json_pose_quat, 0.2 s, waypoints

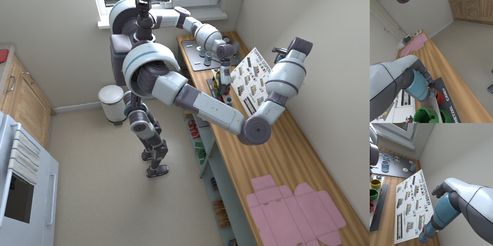R 724 -194 1230, 1 -1 -100, 64 77 0, 119, tips 21 -14 152, 30 130 154, 6 130 155. L 495 -60 984, 1 0 -100, 9 100 0, 5, tips 22 -41 153, 24 -76 155, 9 -56 79. Base. Camera -134 -870 2012, 24 51 -83, 94 -34 7
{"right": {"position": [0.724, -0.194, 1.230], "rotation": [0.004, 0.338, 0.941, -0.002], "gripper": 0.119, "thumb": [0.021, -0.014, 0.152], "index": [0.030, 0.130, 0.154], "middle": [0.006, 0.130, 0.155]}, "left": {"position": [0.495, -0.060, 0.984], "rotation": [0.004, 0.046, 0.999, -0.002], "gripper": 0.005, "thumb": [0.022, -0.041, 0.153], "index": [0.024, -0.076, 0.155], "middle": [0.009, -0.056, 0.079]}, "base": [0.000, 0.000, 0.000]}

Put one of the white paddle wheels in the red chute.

{"left": {"thumb": [0.021, -0.040, 0.153], "index": [0.024, -0.077, 0.155], "middle": [0.009, -0.054, 0.079]}}
